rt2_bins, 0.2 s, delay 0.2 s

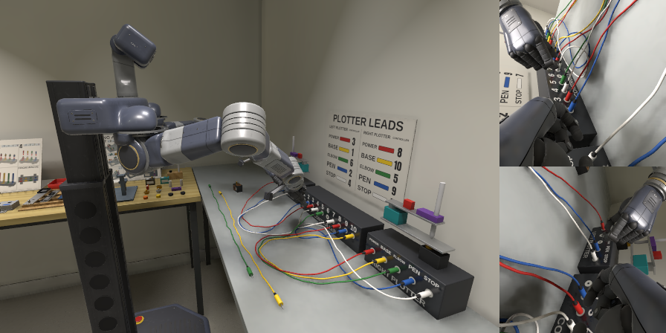R 608 -121 91, 59 1 -81, 3 100 3, 11, tips 17 29 106, 17 66 108, 6 43 74, -10 40 66, -22 39 59. L 612 94 91, 52 5 -85, -4 100 3, 10, tips 17 -29 107, 17 -65 108, 6 -43 74, -10 -41 66, -21 -40 59. Base. Camera 154 -912 486, 29 92 -27, 95 -30 -1

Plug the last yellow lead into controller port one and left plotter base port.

0 114 108 129 141 119 105 226 128 128 128 128 128 128 128 128 128 128 128 128 128 128 128 112 142 128 129 126 150 229 128 128 128 128 128 128 128 128 128 128 128 128 128 128 128 128 128 128
